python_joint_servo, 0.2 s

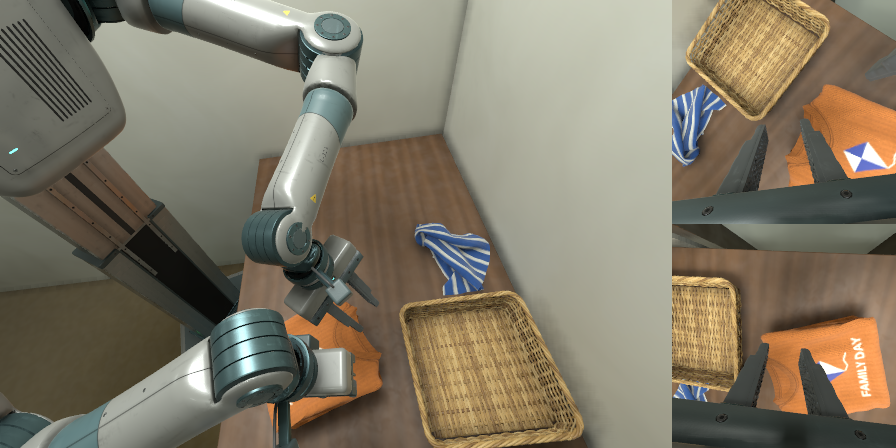R joints 43 21 -45 94 -137 99 111, 650 -127 220, 15 12 -98, -90 -40 -19, 40. L joints 74 12 -100 93 51 -83 73, 643 8 220, 36 12 -93, -21 -96 -20, 43. Torso joints 930. Base. Camera 746 -175 764, -35 51 -79, 90 42 -12
right.servo_j([0.748, 0.374, -0.781, 1.645, -2.386, 1.728, 1.945])
right.gripper.move(0.040)
left.servo_j([1.285, 0.217, -1.738, 1.621, 0.886, -1.454, 1.273])
left.gripper.move(0.043)
torso.move(0.930)
base.move(0.000, 0.000, 0.000)

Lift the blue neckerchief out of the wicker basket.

right.servo_j([0.853, 0.305, -0.838, 1.506, -2.356, 1.747, 2.027])
right.gripper.move(0.038)
left.servo_j([1.304, 0.265, -1.687, 1.523, 0.935, -1.389, 1.218])
